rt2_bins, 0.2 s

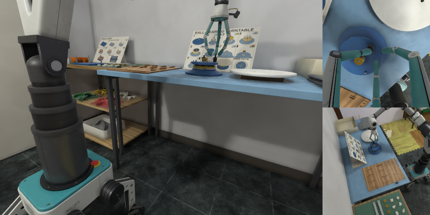R 583 -412 890, 1 0 -100, -99 -10 -1, 30, tips 0 -20 198, 20 11 200, -19 11 200. Base. Camera -246 -604 879, 81 49 -33, 52 -85 2

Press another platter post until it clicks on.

0 128 128 126 128 128 128 207 128 127 129 128 128 128 128 128 128 128 128 128
